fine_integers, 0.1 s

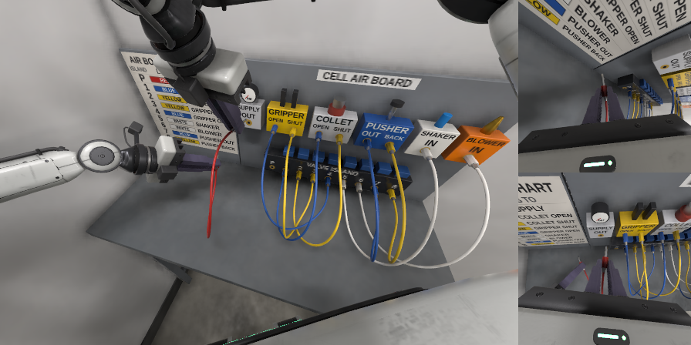R 491 -44 270, 37 -29 -88, -65 -76 -3, 13. L 550 27 107, 31 -77 -56, -10 -61 79, 13. Base. Head -13 47. Camera 148 -18 483, 66 -16 -73, -23 -97 0
49059,-4378,27048,27318,-10282,6923,1346,54982,2668,10739,21913,663,4046,1347,0,0,0,-2313,8221

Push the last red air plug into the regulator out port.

49840,-4866,27133,27358,-9555,7241,45,53992,-258,9755,20954,-359,3027,47,12,-8,0,-2313,8217
